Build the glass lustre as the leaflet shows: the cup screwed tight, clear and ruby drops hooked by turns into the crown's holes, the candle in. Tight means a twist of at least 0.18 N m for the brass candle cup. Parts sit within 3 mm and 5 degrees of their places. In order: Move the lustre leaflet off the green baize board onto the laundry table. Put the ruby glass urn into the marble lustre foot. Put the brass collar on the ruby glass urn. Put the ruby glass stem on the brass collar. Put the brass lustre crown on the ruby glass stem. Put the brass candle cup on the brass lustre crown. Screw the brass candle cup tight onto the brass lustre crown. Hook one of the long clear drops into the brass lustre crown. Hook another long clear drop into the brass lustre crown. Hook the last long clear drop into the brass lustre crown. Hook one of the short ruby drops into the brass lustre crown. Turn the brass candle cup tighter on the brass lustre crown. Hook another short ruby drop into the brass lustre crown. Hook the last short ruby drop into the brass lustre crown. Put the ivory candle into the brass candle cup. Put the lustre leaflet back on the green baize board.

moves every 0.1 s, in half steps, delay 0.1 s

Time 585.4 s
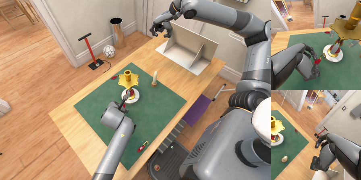C557 R527604401510599496417511555016t517523607i526569609m506544574r487540566e626584371 L474662326550580533581470450005t517470608i525441609m506456566r487458559e461609206

L456466582556458481500
L483458579548464485500
L499460560536474491500
L503472541523484495500
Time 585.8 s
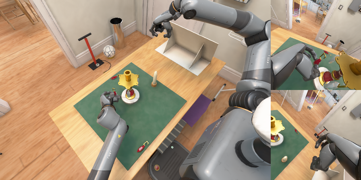C557 R527604401510599496418511556016t517523607i526569609m506544574r487540566e626584371 L465654343544554572590474464005t517470608i525441609m506456565r487458559e460619208

L502484521512492497500
Li500503499
L502498501503498500500t500497499i500502499m500500501
Lm500500502r500501501
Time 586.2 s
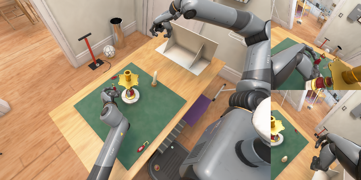C557 R527604401510599496418511556016t517523607i526569609m506544574r487540566e626584370 L465651348541547578591475467005t517470608i525441609m506456565r487458559e460625212

L500500500r500501502
Li500503499m500500502
hold
hold
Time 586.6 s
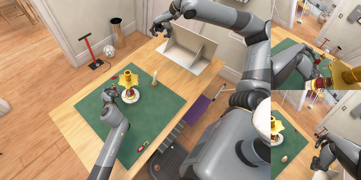C557 R527604401510599496418511556016t517523607i526569609m506544574r487540566e626584371 L465650348541547578591475467005t516470608i525441609m506456568r487459560e460626212

L504500501
L508500503498498499500
L511500505
L511500505497498498500
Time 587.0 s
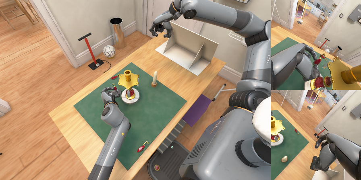C557 R527604401510599496418511556016t517523607i526569609m506544574r487540566e626584371 L466651348540547579591475468005t516470608i525441609m506456568r487459560e460626212

L511500505497498498500
L511500505497496500500
L511502505498496499500
L511502505497498498500
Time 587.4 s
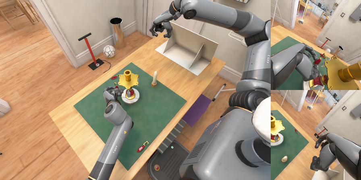C557 R527604401510599496418511556016t517523607i526569609m506544574r487540566e626584371 L469651349539548578592474471005t516470608i525441609m506456568r487459560e459626215

L510500507
L510500507
L509500504
L508500503e499498509
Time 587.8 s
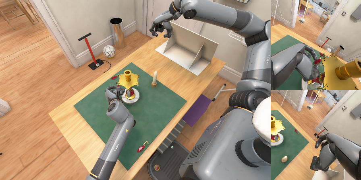C557 R527604401510599496418511556016t517523607i526569609m506544574r487540566e626584371 L471651351539549578592472471005t516470608i525441609m506456568r487459560e459627217

L505502503e498496506
L502504501
L500506500
L501508498
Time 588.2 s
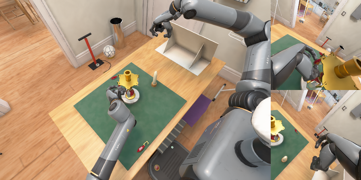C557 R527604401510599496418511556016t517523607i526569609m506544574r487540566e626584370 L472652351539549578592472471005t516470608i525441609m506456568r487459560e459627218

hold
L500502500
hold
hold
hold
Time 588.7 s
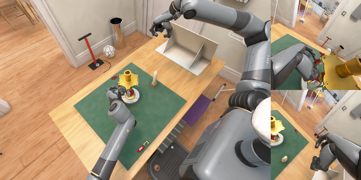C557 R527604401510599496418511556016t517523607i526569609m506544574r487540566e626584370 L472653351539549578592472471005t516470608i525441609m506456568r487459560e459628218

hold
L500502500
L499506502t501498499i500502499
Lt501499500i500501500
Lt500501500i500499500
Lt500501500
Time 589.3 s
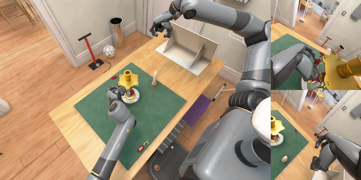C557 R527604401510599496418511556016t517523607i526569609m506544574r487540566e626584370 L471654351539549578592472471006t516470608i525441609m506456568r487459560e459628218

Lt500502500i500498500
Lt500503500i500497500
Lt500504500i500496500
Lt500501500i500496500m500500503r500501503
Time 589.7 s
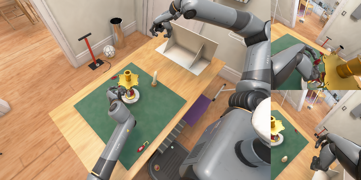C557 R527604401510599496418511556016t517523607i526569609m506544574r487540566e626584370 L471653351539549578592472471010t516473608i525438609m506456568r487459560e459628218

Lt501499500m500500505r500501504
Lm500500505r500501504
Lr500500503
L498498499503510502500m500500502r500500502
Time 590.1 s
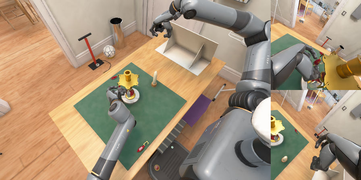C557 R527604401510599496418511556016t517523607i526569609m506544574r487540566e626584370 L471653351539549578592472471012t517473608i526435610m506456573r487460565e459628218

L497498498504524505500
L494498498505540511500r500500501
L492496497506550512500
L494496498506544512500
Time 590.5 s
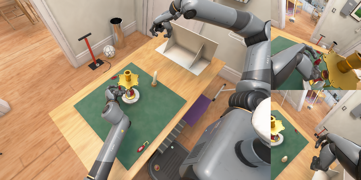C557 R527604401510599496418511556016t517523607i526569609m506544574r487540566e626584370 L471653351553549569584478451011t517473608i526435610m506456575r487460566e459625215

L494494501506530509500
L497496500502516504500
hold
hold
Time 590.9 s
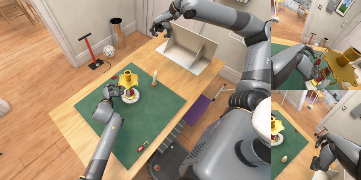C557 R527604401510599496418511556016t517523607i526569609m506544574r487540566e626584370 L471653350563550559574484435011t517473608i526435610m506456575r487460567e459617215

L498500499
hold
hold
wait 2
Re500500500 Le501522498
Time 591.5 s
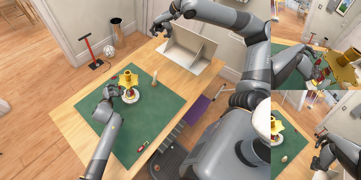C557 R527604401510599496418511556016t517523607i526569609m506544574r487540566e626584370 L471653350563550559574484435011t517473608i526435610m506456575r487460567e459617215

Le501540498
Le503552495
Le505554496
Le507556500
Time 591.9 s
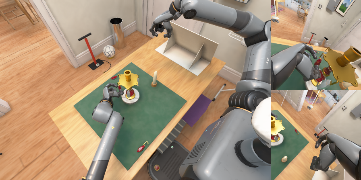C557 R527604401510599496418511556016t517523607i526569609m506544574r487540566e626584370 L471653350563550559574483435011t517473608i526435610m506456575r487460567e459624215

Le509556501
Le509546501
hold
L500500500
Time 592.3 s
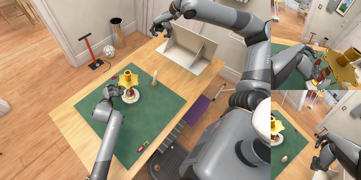C557 R527604401510599496418511556016t517523607i526569609m506544574r487540566e626584370 L471653350563550559574484435011t517473608i526435610m506456575r487460567e461635215

L500500500
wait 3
Lt500499499i500502499
Lt500495499i499506499
Lt500495500
Li499505500
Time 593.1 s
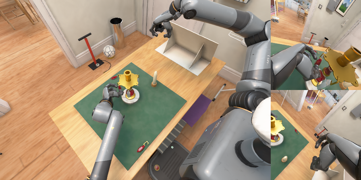C557 R527604401510599496418511556016t517523607i526569609m506544574r487540566e626584371 L471653350563550559574484435007t517470607i525439609m506456575r487460567e461635215

Li499505500
Lt500499500i500505500
Lt500502499i500501499
Lt501500498m500500498r500500498
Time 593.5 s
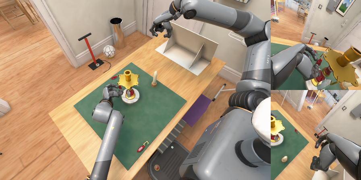C557 R527604401510599496418511556016t517523607i526569609m506544574r487540566e626584371 L471653350563550559574484435004t517469608i525443610m506456575r487460567e461635215

Lt501496498i500503498m500500497r500500497
Lt501497499m500500497
L501500498500498500500m500500497r500500497
L501500498500492500500t500497499m500500497
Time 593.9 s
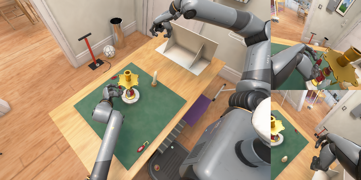C557 R527604401510599496418511556016t517523607i526569609m506544574r487540566e626584371 L471653350563550559574484435004t517469607i525443609m506456571r487460564e461635215

L502500497500484500500r500499498
L505502496500472500500
L506502495500462500500
L505502496500462500500
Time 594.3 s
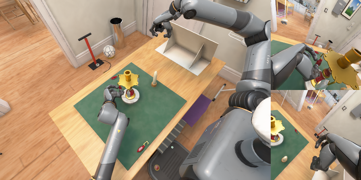C557 R527604401510599496418511556016t517523607i526569609m506544574r487540566e626584371 L471653350553550569584484448004t517469607i525443609m506456569r487459561e462640214

L504500498500468500500
L503500500500480500500
hold
hold
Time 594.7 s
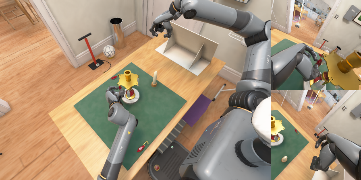C557 R527604401510599496418511556016t517523607i526569609m506544574r487540566e626584371 L471653350538550578592484465004t517469607i525443609m506456569r487459561e465648216

hold
hold
L496500499
L494500498t501498499i500502499
Lt500499500i500501500
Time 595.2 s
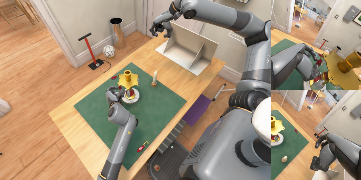C557 R527604401510599496418511556016t517523607i526569609m506544574r487540566e626584371 L471653350538550577592484465004t517469608i525443609m506456569r487459561e465648216

Lt500501500i500499500
Lt500502500i500498500
Lt500503500i500497500
Lt500505500i501493500m500500502r500501502
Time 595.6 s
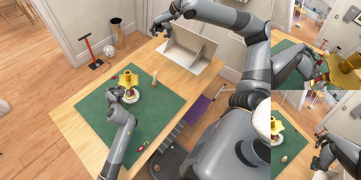C557 R527604401510599496418511556016t517523607i526569609m506544574r487540566e626584371 L470653349538550577592484465005t517470607i525442609m506456569r487459561e465648216

Lt500502500m500500504r500501504
Lm500500505
Li500498500r500500503
Lt500499500m500500502
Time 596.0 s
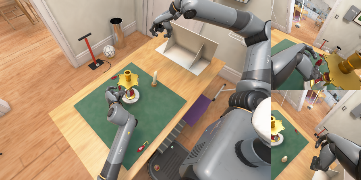C557 R527604401510599496418511556016t517523607i526569609m506544574r487540566e626584371 L470653349538550577592484465011t517473607i526436609m506456573r487460565e465648216

hold
L497500500500510500500
L497500500500522500500
L494498501500536500500
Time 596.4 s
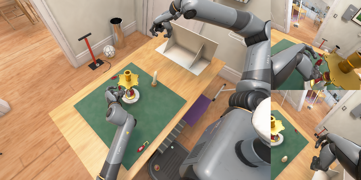C557 R527604401510599496418511556016t517523607i526569609m506544574r487540566e626584371 L470653350543550575590484460011t517473608i526435609m506456575r487460566e465647216

L492498501500548500500
L490496503500552500500
L489496505500552500500e486462520
L493498507500554500500e495510541
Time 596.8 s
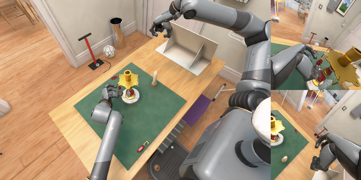C557 R527604401510599496418511556016t517523607i526569609m506544574r487540566e626584371 L470653350565550556571484432011t517473608i526435609m506456575r487460566e461635214

L500500507498560499500e498528565
L503500510500562500500
L505498511500560500500
L507500507500548500500
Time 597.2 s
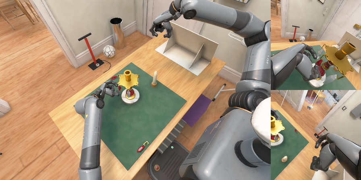C557 R527604401510599496418511556016t517523607i526569609m506544574r487540566e626584370 L470653350584550523536483408011t517472608i526435609m506456575r487460566e460639227

L507500505502534501500
L503500502502520501500
hold
hold
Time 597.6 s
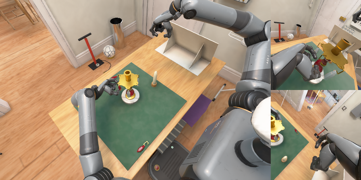C557 R527604401510599496418511556016t517523607i526569609m506544574r487540566e626584370 L471652351587549505514484402011t517472608i526435609m506456575r487460566e461640240

hold
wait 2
L500500500499502502500
L500500500499506502500
L500500503497510500500
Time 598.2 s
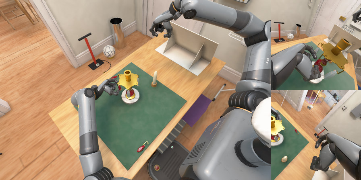C557 R527604401510599496418511556016t517523607i526569609m506544574r487540566e626584371 L471652351587550504514484402011t517472608i526435609m506456575r487460566e461639240

L500500503498512499500
L503500502500512500500t501498500i500503500
L502500501500508500500t500495500i499505500
hold
